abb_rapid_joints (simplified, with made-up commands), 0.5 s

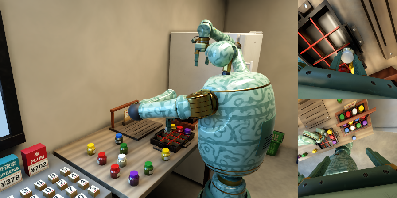R joints 148 40 -85 105 -100 145 -161, 332 -170 452, 0 0 -100, 0 -100 0, 110. L joints 83 23 -86 113 113 -115 0, 402 48 58, 0 0 -100, 80 -60 0, 34. Torso joints 282. Base. Camera -373 994 642, 67 -67 -31, -70 -71 1
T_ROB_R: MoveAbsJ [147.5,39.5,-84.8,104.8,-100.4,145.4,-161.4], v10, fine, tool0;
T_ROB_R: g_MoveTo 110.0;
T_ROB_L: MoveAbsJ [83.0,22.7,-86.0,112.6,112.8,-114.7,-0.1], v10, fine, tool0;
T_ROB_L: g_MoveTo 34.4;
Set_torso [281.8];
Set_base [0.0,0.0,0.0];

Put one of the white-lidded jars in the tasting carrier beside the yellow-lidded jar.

T_ROB_L: MoveAbsJ [83.1,22.6,-86.0,112.5,112.9,-114.7,-0.2], v10, fine, tool0;
T_ROB_L: g_MoveTo 46.4;
Set_base [0.2,0.0,0.0];
